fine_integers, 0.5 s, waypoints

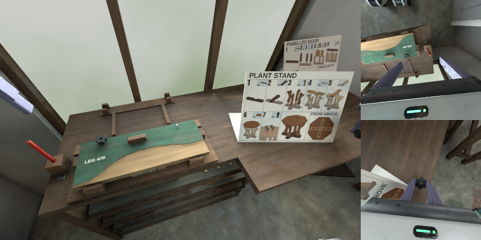R 409 -775 91, 9 -34 -94, -96 -29 2, 35. L 431 350 337, 20 0 -98, -11 99 -3, 128. Base. Head -9 46. Camera 150 -12 548, 69 -10 -72, -15 -99 0
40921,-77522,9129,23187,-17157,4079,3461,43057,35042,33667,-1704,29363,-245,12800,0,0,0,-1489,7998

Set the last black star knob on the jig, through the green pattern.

43831,-61348,13491,28460,-10235,3324,0,43043,35052,33673,-1703,29358,-251,12800,1,2,-2,-1469,7991
